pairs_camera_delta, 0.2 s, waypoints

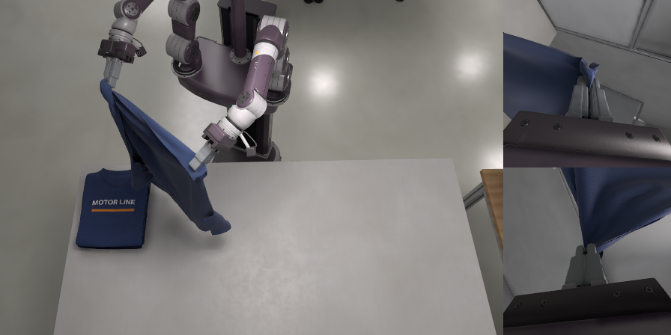R -420 -250 1246, -23 97 -4, 92 20 -35, 4. L -151 -8 1154, -68 72 14, -31 -11 -94, 7. Base. Camera 1732, -1 -43 -90

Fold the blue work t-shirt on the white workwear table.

R: position x=+22 y=-9 z=+8 rotation rx=-1.8 ry=+7.0 rz=+2.0 grip=-1 | L: position x=-33 y=+30 z=-9 rotation rx=-4.4 ry=+1.7 rz=+1.0 grip=-4 | base forward=+0 left=+0 turn_left=+0.0
